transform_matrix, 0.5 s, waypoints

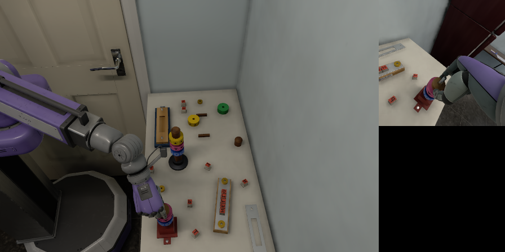R 549 -394 161, 21 3 -98, 12 -99 0, 12, tips 15 23 122, 15 67 123, 7 33 70, -8 29 64, -17 31 57. Base. Camera 590 -755 982, 8 63 -77, 99 -15 -2
matrix: 0.971 0.120 0.208 0.549 0.116 -0.993 0.028 -0.394 0.210 -0.003 -0.978 0.161; gripper: 0.012; thumb: 0.015 0.023 0.122; index: 0.015 0.067 0.123; middle: 0.007 0.033 0.070; ring: -0.008 0.029 0.064; little: -0.017 0.031 0.057
base: 0.000 0.000 0.000

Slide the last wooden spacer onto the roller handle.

matrix: 0.971 0.120 0.207 0.549 0.116 -0.993 0.028 -0.394 0.209 -0.003 -0.978 0.159; gripper: 0.016; thumb: 0.015 0.020 0.122; index: 0.015 0.070 0.123; ring: -0.008 0.028 0.064; little: -0.016 0.031 0.057
base: -0.001 0.000 0.000
